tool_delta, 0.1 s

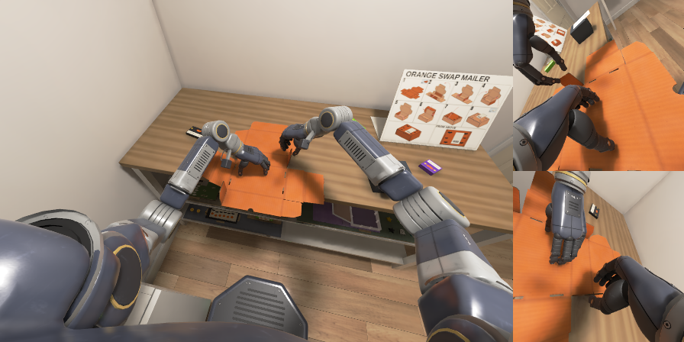R 130 523 497, 3 100 6, -75 -1 66, 27, tips 15 26 125, 21 67 125, 4 68 126, -13 69 122, -27 71 109. L -14 589 436, -1 100 0, -100 -1 -9, 84, tips 15 3 124, 21 -96 125, 4 -97 126, -12 -97 121, -27 -96 107. Base. Head 12 53. Camera 615, 0 80 60, 100 0 0

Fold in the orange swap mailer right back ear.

R488505503496490475495t501506498i500497499m500497499r500498500l500498500 L496500514500500509501t500500500i500500500m499500500r500500500l500499500
